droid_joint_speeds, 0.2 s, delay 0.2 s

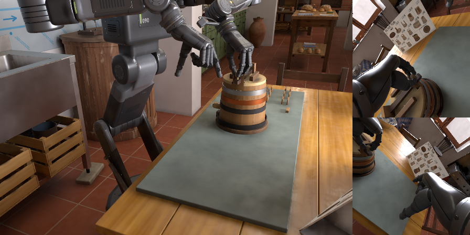R joints 85 62 -81 107 -102 59 -162, 494 -239 1092, 1 1 -100, 87 49 1, 72, tips 15 -12 123, 15 106 124, 6 44 74, -10 40 66, -21 39 60. L joints 93 21 -101 106 51 -75 86, 478 1 1040, 3 2 -100, -99 13 -2, 6, tips 15 -35 124, 24 -57 126, 5 -56 124, -10 -43 56, -22 -41 51. Torso joints 392. Base. Camera 983 -869 1315, -62 67 -41, 74 67 -2

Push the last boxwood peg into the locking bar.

[0.00, 0.00, 0.00, 0.00, 0.00, 0.00, 0.01, 0.26, 0.000, 0.000, 0.000, 0.000, 0.000, 0.000, 0.000, 0.000, 0.000, 0.000, 0.000, 0.000, 0.000, 0.000, 0.000, -0.02, 0.00, -0.01, 0.00, -0.03, 0.01, 0.01, 1.00, 0.000, 0.000, 0.000, 0.000, 0.000, 0.000, 0.000, 0.000, 0.000, 0.000, 0.000, 0.000, 0.000, 0.000, 0.000, 0.000, 0.000, 0.000, 0.00]
